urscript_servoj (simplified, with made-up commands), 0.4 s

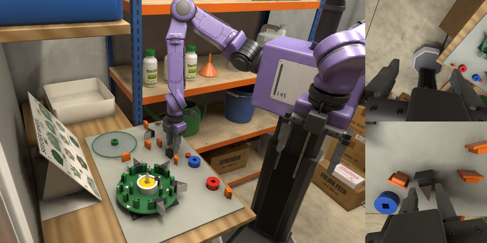R joints 151 53 -24 130 -89 -31 65, 297 -397 66, 0 0 -100, -19 -98 0, 34. L joints 156 -2 18 83 20 -88 44, 525 125 422, 0 0 -100, 0 -100 0, 94. Torso joints 828. Base. Camera 1067 184 770, -70 -49 -52, -61 79 7
right: servoj([2.6381, 0.9231, -0.4105, 2.2673, -1.5585, -0.5406, 1.1338])
right: rq_move(163)
left: servoj([2.7285, -0.0373, 0.3076, 1.4507, 0.3547, -1.5302, 0.7711])
left: rq_move(0)
set_torso([0.828])
set_base([0.000, 0.000, 0.0000])

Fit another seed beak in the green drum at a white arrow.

right: servoj([2.5784, 0.9579, -0.3742, 2.2366, -1.6074, -0.5462, 1.1758])
set_base([0.000, 0.000, -0.0001])
